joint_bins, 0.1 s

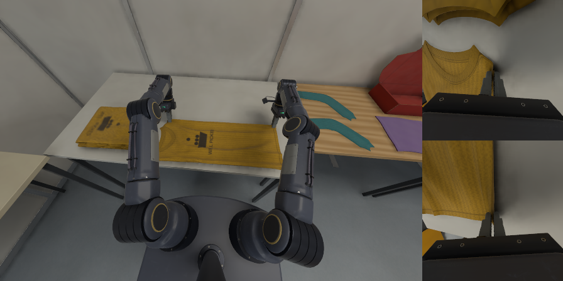R joints 10 78 13 17 -35 104 -96, 620 -309 24, -35 0 -94, 94 2 -35, 4. L joints 7 71 -9 30 -14 96 -96, 603 316 23, -35 0 -94, 94 1 -35, 4. Torso joints 469. Base. Head 6 56. Camera 45 7 671, 55 6 -83, 10 -100 0

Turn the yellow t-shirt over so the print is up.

129 125 129 135 129 123 131 0 128 126 128 131 128 124 128 0 128 128 128 128 128 128
